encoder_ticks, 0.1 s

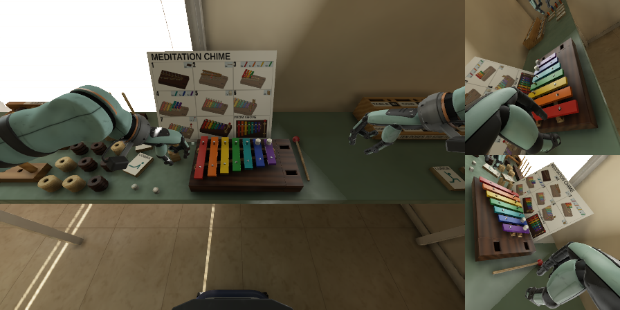R joints 59 105 -32 120 123 -62 21, 491 -303 952, 0 0 -100, 82 57 0, 13, tips 13 21 105, 13 57 106, 5 37 62. L joints 75 75 -47 123 106 -71 30, 496 145 895, 1 0 -100, -56 83 -1, 17, tips 13 -19 105, 13 -59 106, 5 -37 62. Torso joints 132. Base. Head 0 34. Camera 228 0 1232, 64 0 -77, 0 -100 0
2717,3246,1687,3415,3442,1337,2282,13,13,21,105,13,57,106,5,37,62,2899,2901,1518,3444,3249,1241,2384,17,13,-19,105,13,-59,106,5,-37,62,132,0,0,2048,2049,2432

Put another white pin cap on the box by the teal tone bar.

2717,3246,1687,3415,3441,1336,2284,14,13,21,105,13,57,106,5,37,62,2799,3014,1572,3476,3319,1308,2242,17,13,-19,105,13,-59,106,5,-37,62,132,0,0,2048,2049,2432
